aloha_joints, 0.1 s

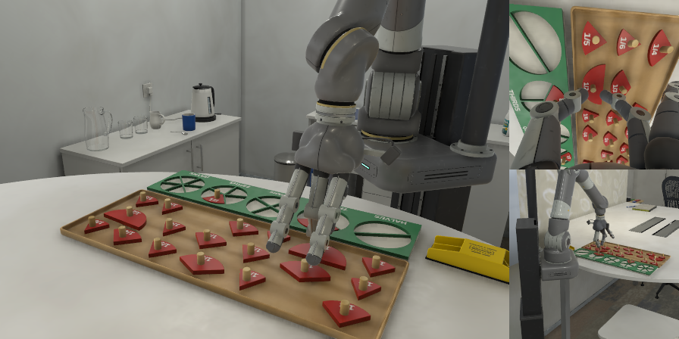R joints -57 14 -12 119 -10 51 -16, 382 335 60, 5 4 -100, 71 70 6, 20, tips 0 -23 176, 30 123 159, 0 21 178, -30 125 157. Torso joints 920. Base. Camera 666 904 393, -26 -90 -35, -96 27 1
[-0.996, 0.245, -0.209, 2.072, -0.169, 0.897, -0.271, 0.13, 0.000, -0.023, 0.176, 0.030, 0.123, 0.159, 0.000, 0.021, 0.178, -0.030, 0.125, 0.157, 0.920, 0.000, 0.000, 0.000]

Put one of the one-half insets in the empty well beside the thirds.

[-0.994, 0.251, -0.207, 2.078, -0.162, 0.883, -0.270, 0.13, 0.000, -0.023, 0.176, 0.030, 0.125, 0.157, 0.000, 0.020, 0.178, -0.030, 0.124, 0.157, 0.920, 0.000, 0.000, 0.000]
